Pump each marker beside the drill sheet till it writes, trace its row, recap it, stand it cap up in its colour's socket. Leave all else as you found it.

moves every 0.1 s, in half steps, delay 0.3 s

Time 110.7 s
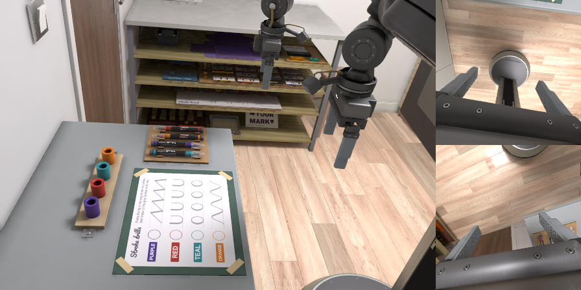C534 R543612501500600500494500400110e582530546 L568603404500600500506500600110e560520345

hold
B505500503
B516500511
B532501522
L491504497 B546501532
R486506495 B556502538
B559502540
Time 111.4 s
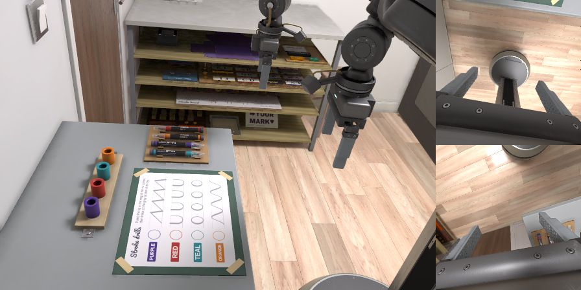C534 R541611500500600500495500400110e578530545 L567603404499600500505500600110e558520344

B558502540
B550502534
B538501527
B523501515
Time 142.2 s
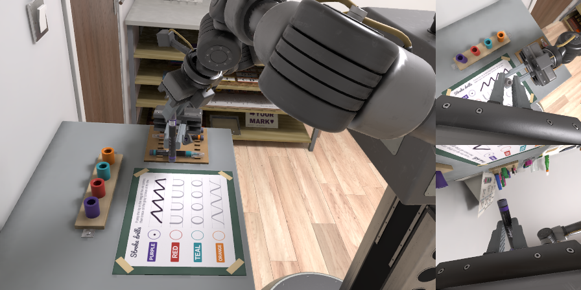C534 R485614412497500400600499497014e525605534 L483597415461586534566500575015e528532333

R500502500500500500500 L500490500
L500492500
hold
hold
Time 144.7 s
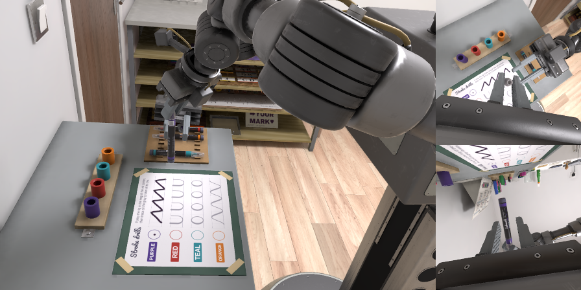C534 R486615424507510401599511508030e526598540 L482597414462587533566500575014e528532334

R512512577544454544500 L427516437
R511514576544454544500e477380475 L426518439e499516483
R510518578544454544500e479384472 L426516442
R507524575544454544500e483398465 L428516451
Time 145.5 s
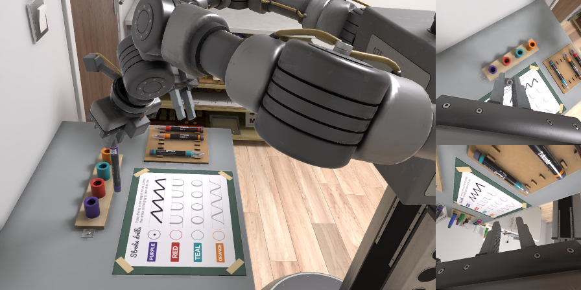C534 R490622453533572439558536573030e518557537 L456603394463587534567500575014e527539328

R498536569544456544500 L473506499
R495532564541458541500 L487502499
R496526557537462537500
R497520544528472529500
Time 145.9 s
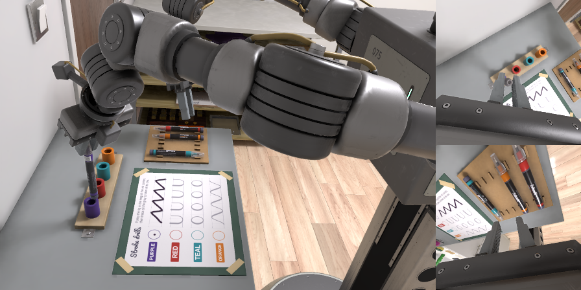C534 R490629468522594472522523595030e517544531 L446606391463587533567500575014e524542334

R498512528518482519500
R499506513510490510500
hold
hold
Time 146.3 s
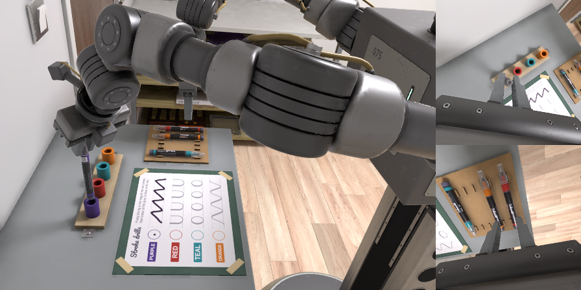C534 R490634478502600497496503600030e517539527 L445606391462587533566500575014e524543336

R500500500
hold
hold
R500510500 L500504500
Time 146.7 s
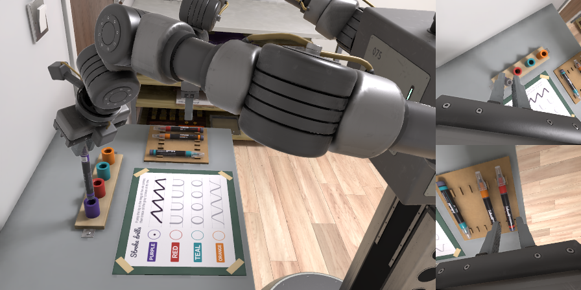C534 R490635479500600500493500600030e517538526 L444606391462587533566500575014e524543336

R500522500 L499510501
R500538500 L499518501
R500550500e489526495 L497524503
R500550500 L499530501
R500544500e490534499 L500534500
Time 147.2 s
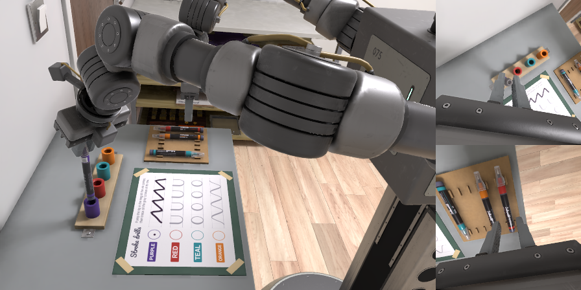C534 R490636479500600500493500600030e516539526 L445606391462587533566500575014e524543336

R500528500e495536509 L501534499
R500518500499500501470e497530509 L501534499
R500508500 L501524501
L501514501
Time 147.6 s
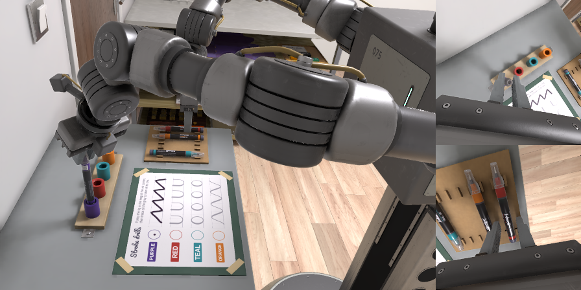C534 R489646479500600500493500600030e514545525 L444612392463587533566500575014e523547336

L500506500
hold
hold
hold
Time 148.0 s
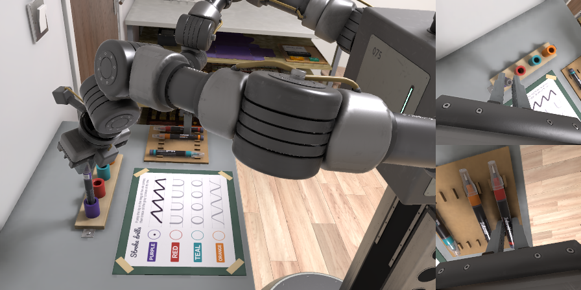C534 R489649479500600500493500600015e514549527 L444617392462587533566500575014e522550335

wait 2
R500490500 L501500499500500500516
R501480499
R500466492496494502500
R498456484492486506500 L500500500
R495448468481472512500
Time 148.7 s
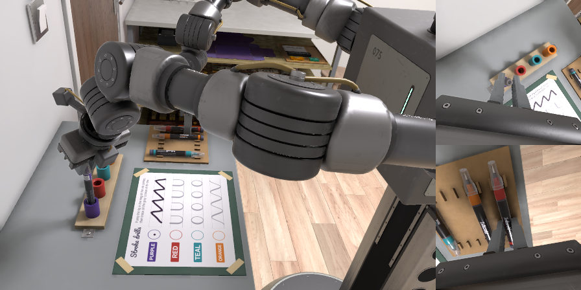C534 R490648479500600500493500600014e514549527 L444618392462587533566500575014e522550335

R494448451472458518500 L501498501
R492450438463448522500 L501490501
R492454430457440525500 L500480500
R495454427456438527500 L500462500
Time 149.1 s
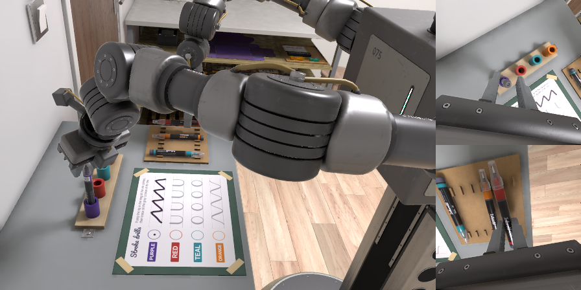C534 R489641477497600496487504599014e516545530 L444618392463587533566500575030e522550335

R496454425454438528500e527524544 L504446504
R496456422453442530500 L519438512
R496460419450448533500 L536440520
R494466415449458534500 L555446532e515456487
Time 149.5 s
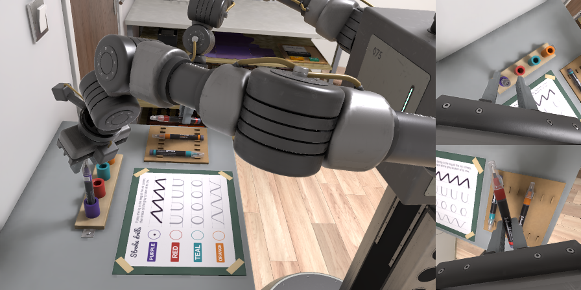C534 R488632464489594468450523584014e522547540 L444615392462587533566500575030e523548335

R493474411445466536500 L571452542
R491478410443474534500 L581458548
R493482411442478536500 L585460550
R494480410442480536500 L587458551
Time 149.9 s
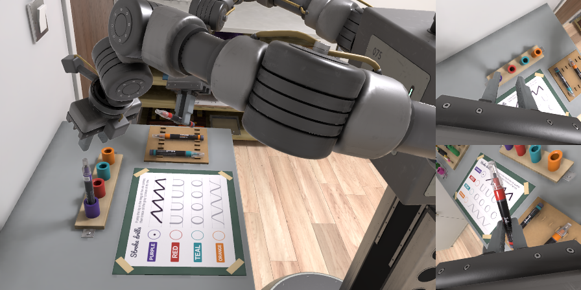C534 R487623449489576436418529550014e525554546 L449604394462586533566500575030e525540334

R496480411442480536500e479590467 L585460550
R496482417444480533500e474588451 L581460548
R499484425450482530500 L574464544
R500490445463488522500 L555474532
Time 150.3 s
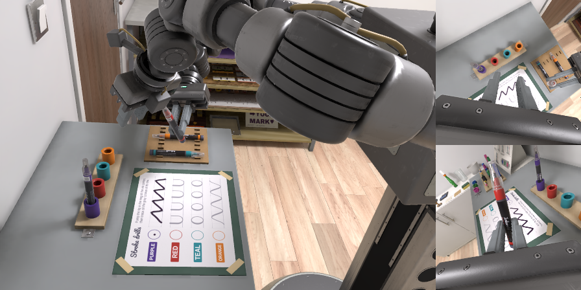C534 R485618429488539409404519520014e523571545 L467594405462586533566501575030e528534332

R500492465475492515500 L535484521e507478512
R499496483488496507500 L516492509
L507496504
R501500499
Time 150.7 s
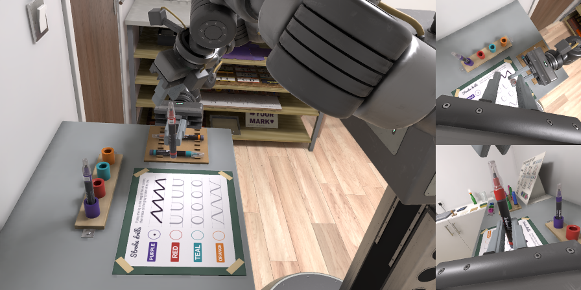C534 R484614414496506400400503505014e519586535 L481587414462586533566500575030e530528334

hold
hold
hold
L500512500
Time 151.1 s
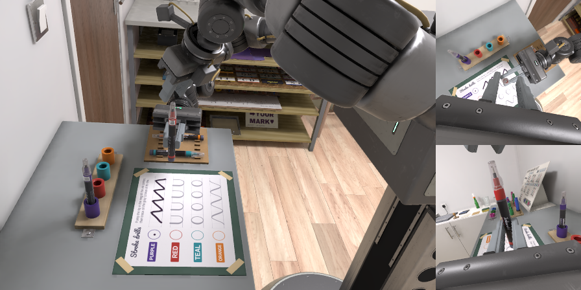C534 R484614412497500400400499503014e518589533 L483586415462587533566500575030e530526335

L500526500
L501540501
L500544500
L500540500
L500530500
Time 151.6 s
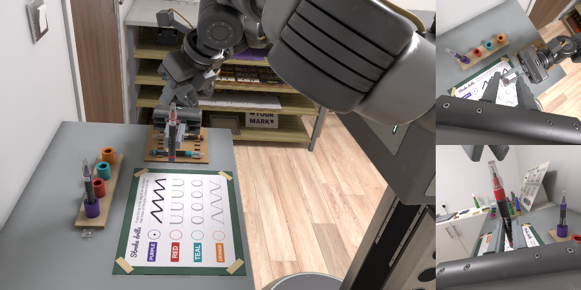C534 R485614412497500400400500503014e518589533 L483589415463587533566500575030e530527335

hold
hold
hold
L500500500499500499470
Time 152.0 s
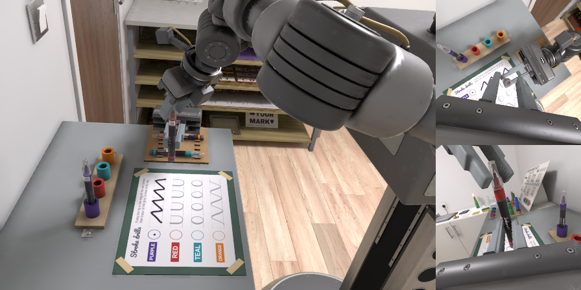C534 R484614412497500400400500503014e518589533 L483596415463587533566500575030e528532334

hold
hold
hold
hold
hold
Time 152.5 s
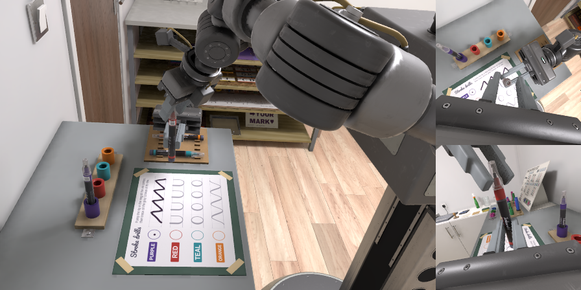C534 R484614412497500400400500503014e518589533 L483596415463587533566500575026e527532335

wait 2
L501490501
L501482499
L501472499
L501466501
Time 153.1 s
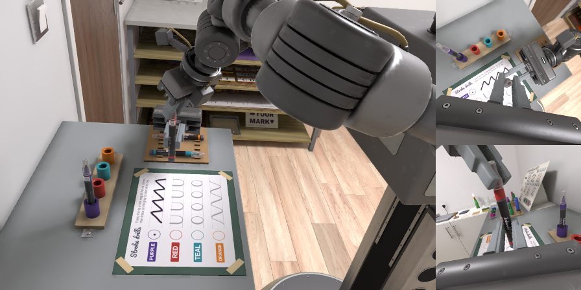C534 R484614412497500400400499503014e518589533 L483596415463587533566500575015e527532335

L501458501
L501454501
L501466499
R501500499500500497500 L501470496
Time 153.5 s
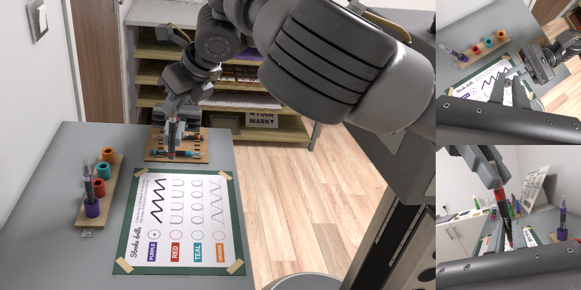C534 R484612412497498400400499503014e518589533 L483594415463587532566501575015e528531335

R501500493500502486500 L505480489
R502500486502502472500 L512492478e512490476
R503502473504504446500 L524500460e515494454
R504502463504506422500 L533500441e522498436
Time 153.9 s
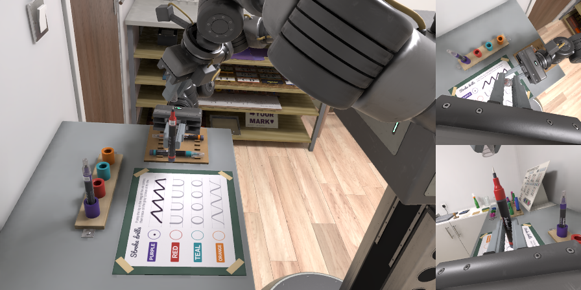C534 R484614412497500400400500503014e518589533 L483586415463587533566500575015e530526335

R507504454505508404500 L540500428e526504423
R507506452506508396500 L540500425e531504423
R507504452505508392500 L541498426e534504425
R507506454506510391500 L543500428e537504425
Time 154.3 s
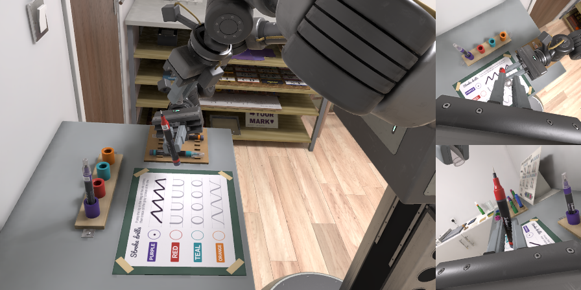C534 R485615408495503400406534505014e517590530 L487584408463587533566500575015e533525328

R508506453506512391500 L543500428e541504426
R510508452505512389500 L543500425
R510512452505516389500 L543500425
R507514452505520392500e489516457 L541500426
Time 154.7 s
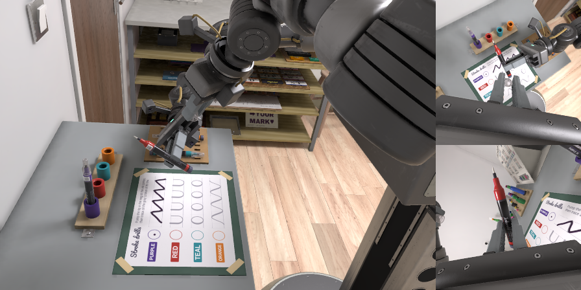C534 R486616398495510401452587512014e514592524 L496584393463587533566500575015e540526313

R507516452506522394500e490516455 L540500431
R506518453505524392500e491518454 L536498435
R508520453505526392500e493520452 L528498450
R508522453506526394500 L520500467
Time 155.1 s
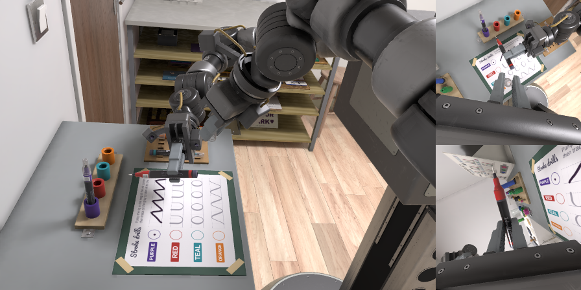C534 R488617390495517402517597516014e512596516 L503584380463587533566500575015e549528298

R508518456507524399500 L509502484
R506516462505522409500
R505512472503518432500
R504510481501512455500
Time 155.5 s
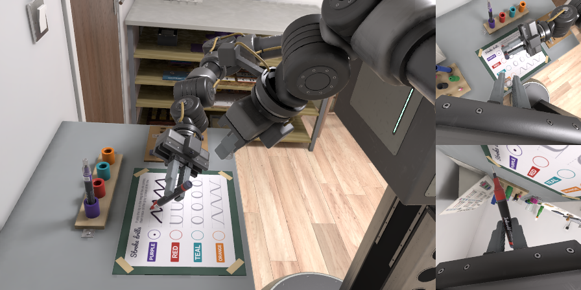C534 R489621380494524403580559510014e511600506 L510584368463587533566500575015e558530289

R503504491502506477500
L501498501
hold
hold
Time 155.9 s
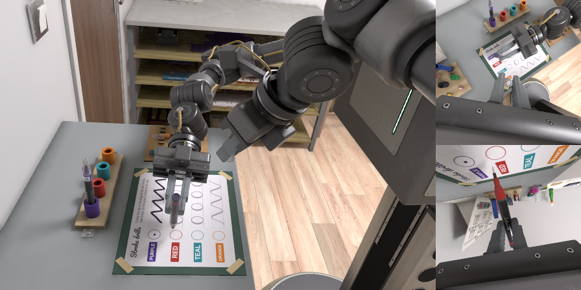C534 R490625373496530405600507498014e511603499 L510584367463587533566500575015e558530288

hold
R500516503
R502532507499498499500 L500500500
R502532507
R502516504
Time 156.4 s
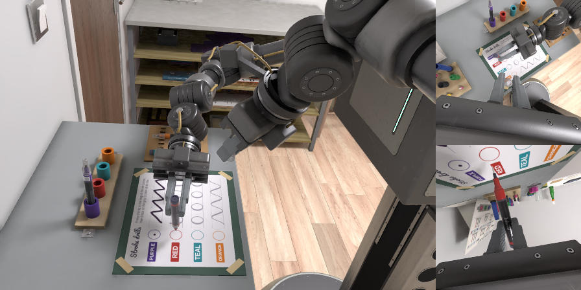C534 R490625372497531405600500497014e510603498 L510584367463587533566500575015e558530288

R500496497
R501482493
R500476492e490480496
R498476496
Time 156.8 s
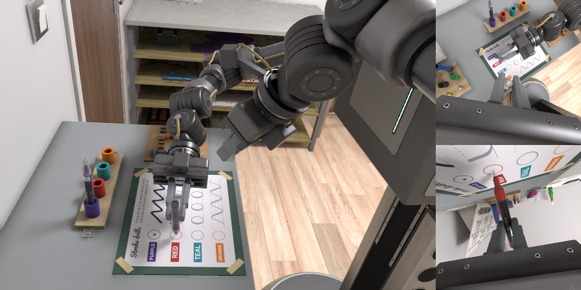C534 R491629373498530405600500498014e512606499 L510584367463587533566500575015e558530288

hold
hold
R501498501
hold
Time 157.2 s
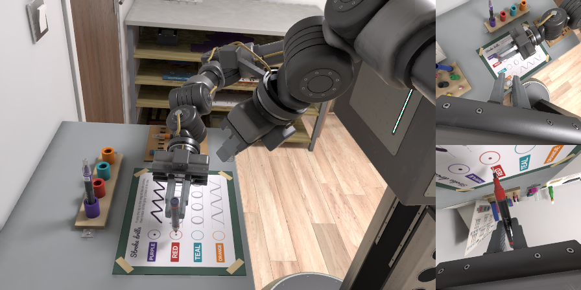C534 R490626372498531405600500498014e510603498 L510584367463587533566500575015e558530288

hold
R500518503
R500534506
R502534507500502500500
hold
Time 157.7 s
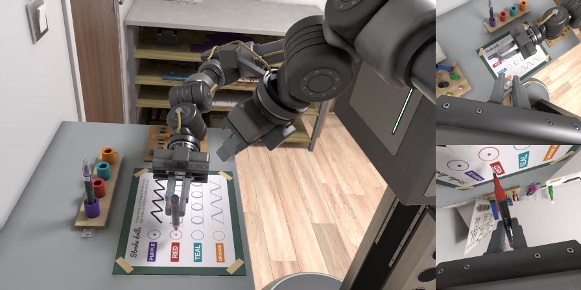C534 R491625372498531405600499498014e510603499 L510584367463587533566500575015e558530288

R501496499501500501500
R499484499
R485484522
R475492548
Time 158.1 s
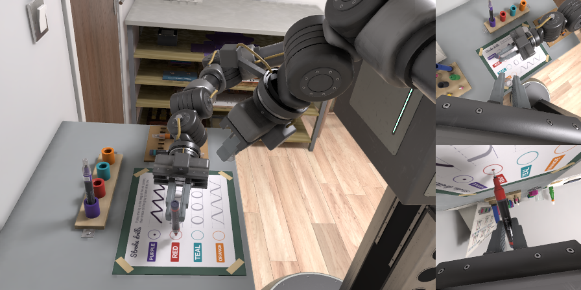C534 R491629373497530405600500497014e512606499 L510584367463587533566500575015e558530288

R479506549
R492514529
R513514509
R526506502
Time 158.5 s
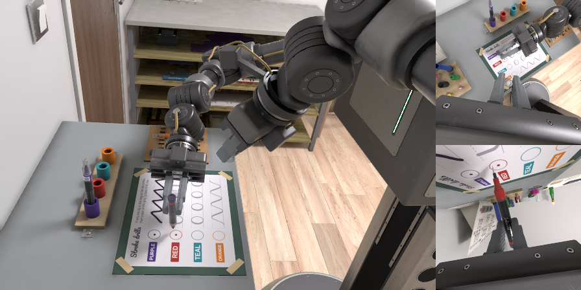C534 R488627377497531405600500497014e511604502 L510584367463587533566500575015e558530288

R530502503
R526500508
R517500514
R511502518e505496521
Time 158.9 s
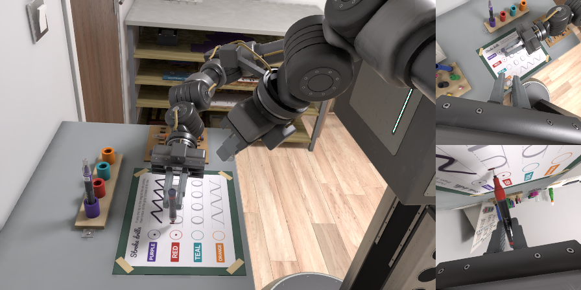C534 R488629381497531405600501497014e513605506 L510584367463587533566500575015e558530288

R502502521
R495502520
R486502515
R480502509
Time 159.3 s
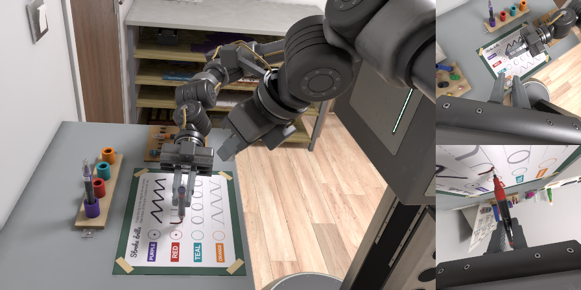C534 R493629383497531405600500497014e514606509 L510584367463587533566500575015e558530288

R472502504
R467500500
R474490495
R487484496
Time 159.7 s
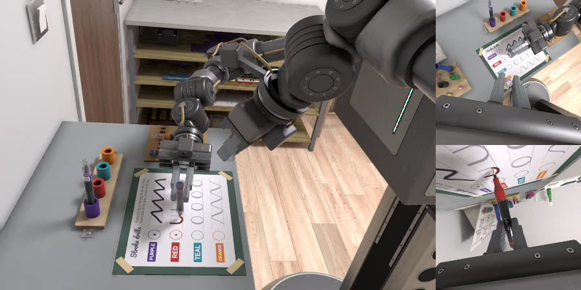C534 R492629386497531405600500497014e514604511 L511584367463587533566500575015e558530288

R498486511
R500496530
R498510531
R502518521
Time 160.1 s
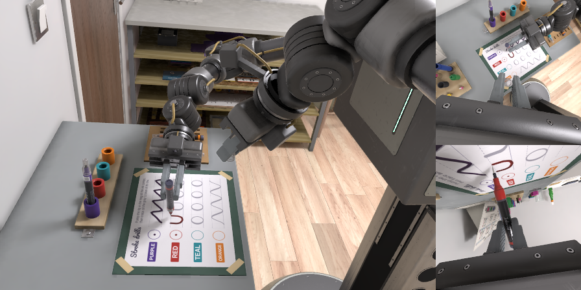C534 R486627386497531405600500497014e513603510 L510584367463587533566500575015e558530288

R514516508
R526506502
R531502502
R527500506
